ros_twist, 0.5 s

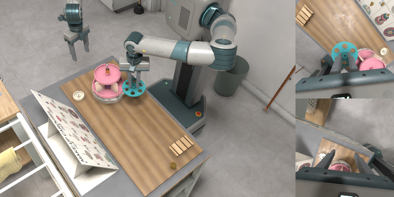R 668 -163 156, 0 0 -100, -96 -27 0, 79. L 586 200 193, 0 0 -100, 82 -58 0, 23. Base. Camera 1101 863 1175, -42 -45 -79, -78 62 6

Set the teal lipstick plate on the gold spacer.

right_twist: {linear: {x: 0.029, y: -0.134, z: -0.022}, angular: {x: 0.00, y: 0.00, z: 0.00}}
right_gripper: {position: 0.079}
left_twist: {linear: {x: 0.034, y: -0.161, z: 0.099}, angular: {x: 0.00, y: 0.01, z: 0.52}}
left_gripper: {position: 0.000}
cmd_vel: {linear: {x: 0.000, y: 0.000}, angular: {z: 0.000}}
